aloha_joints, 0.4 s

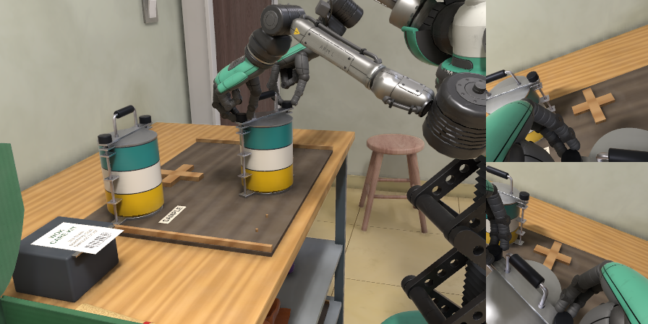R joints 133 33 -111 123 71 -76 127, 482 -25 1011, 15 29 -95, 88 -47 -1, 17, tips 14 31 124, 23 62 125, 6 64 125, -10 43 56, -22 42 51. L joints 78 37 -52 94 70 -75 36, 590 67 1008, -11 -30 -95, -95 32 1, 16, tips 15 -30 124, 24 -60 126, 6 -62 125, -10 -42 56, -22 -41 51. Torso joints 214. Base. Camera 649 1037 1241, -6 -94 -33, -100 8 -5
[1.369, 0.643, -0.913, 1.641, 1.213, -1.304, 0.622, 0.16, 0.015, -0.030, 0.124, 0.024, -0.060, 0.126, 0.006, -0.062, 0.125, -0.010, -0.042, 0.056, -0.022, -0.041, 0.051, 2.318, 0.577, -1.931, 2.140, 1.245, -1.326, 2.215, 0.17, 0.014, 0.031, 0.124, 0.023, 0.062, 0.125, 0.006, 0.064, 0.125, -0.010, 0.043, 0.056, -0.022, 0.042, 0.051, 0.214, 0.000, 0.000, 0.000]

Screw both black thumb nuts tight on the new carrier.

[1.419, 0.517, -0.874, 1.318, 1.534, -1.409, -0.059, 0.01, 0.017, -0.052, 0.116, 0.022, -0.048, 0.121, 0.005, -0.053, 0.120, -0.010, -0.042, 0.056, -0.021, -0.041, 0.051, 2.314, 0.336, -1.917, 1.966, 1.429, -1.625, 2.661, 0.02, 0.016, 0.047, 0.119, 0.022, 0.055, 0.123, 0.006, 0.054, 0.121, -0.010, 0.044, 0.056, -0.021, 0.041, 0.051, 0.214, 0.000, 0.000, 0.000]
